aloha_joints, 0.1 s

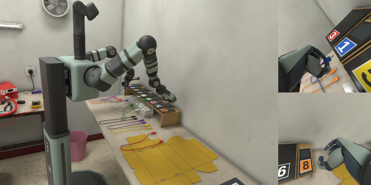R joints 148 33 11 124 35 25 42, 523 -317 200, 40 29 -87, 57 -82 -1, 14, tips 14 21 90, 14 58 92, 6 36 62, -8 34 55. L joints 113 -11 10 73 54 -28 67, 585 249 108, 8 6 -99, -12 -99 -7, 2, tips 14 -28 91, 15 -48 92, 6 -37 53, -8 -36 47. Torso joints 747. Base. Camera -371 -1027 647, 62 71 -33, 77 -64 8
[1.975, -0.199, 0.167, 1.273, 0.937, -0.486, 1.176, 0.03, 0.014, -0.028, 0.091, 0.015, -0.048, 0.092, 0.006, -0.037, 0.053, -0.008, -0.036, 0.047, 2.578, 0.580, 0.193, 2.157, 0.619, 0.443, 0.738, 0.18, 0.014, 0.021, 0.090, 0.014, 0.058, 0.092, 0.006, 0.036, 0.062, -0.008, 0.034, 0.055, 0.747, 0.000, 0.000, 0.000]

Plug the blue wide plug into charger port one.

[1.972, -0.201, 0.169, 1.268, 0.932, -0.474, 1.179, 0.00, 0.015, -0.044, 0.081, 0.019, -0.032, 0.081, 0.006, -0.037, 0.053, -0.008, -0.036, 0.047, 2.578, 0.580, 0.193, 2.157, 0.619, 0.443, 0.738, 0.18, 0.015, 0.020, 0.091, 0.014, 0.058, 0.092, 0.006, 0.036, 0.062, -0.008, 0.034, 0.055, 0.747, 0.000, 0.000, 0.000]
